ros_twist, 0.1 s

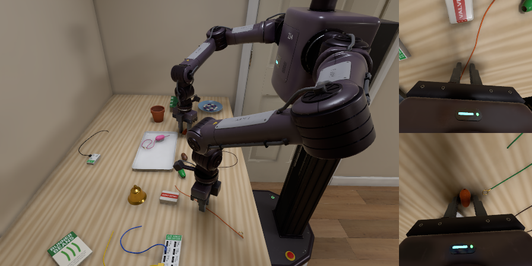R 487 -93 813, 0 0 -100, -85 52 0, 36. L 386 320 812, 0 0 -100, -37 -93 0, 19. Base. Camera 400 776 1404, 2 -83 -56, -100 -4 3

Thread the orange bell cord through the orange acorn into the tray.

right_twist: {linear: {x: 0.000, y: 0.000, z: 0.000}, angular: {x: 0.00, y: 0.00, z: 0.00}}
right_gripper: {position: 0.000}
left_twist: {linear: {x: 0.000, y: 0.000, z: 0.000}, angular: {x: 0.00, y: 0.00, z: 0.00}}
left_gripper: {position: 0.000}
cmd_vel: {linear: {x: 0.000, y: 0.000}, angular: {z: 0.00}}
